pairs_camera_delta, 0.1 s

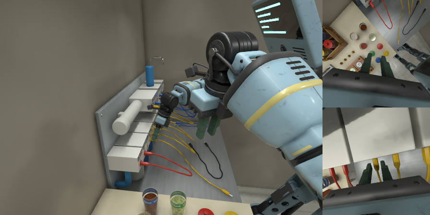R -35 153 945, -37 91 20, 16 -15 98, 25. L 115 62 461, -8 81 58, 90 -19 39, 26. Base. Camera 693, -3 -92 -38

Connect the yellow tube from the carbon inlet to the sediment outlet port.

R: position x=+22 y=-22 z=-7 rotation rx=+0.1 ry=-4.2 rz=-1.7 | L: position x=+0 y=+0 z=+0
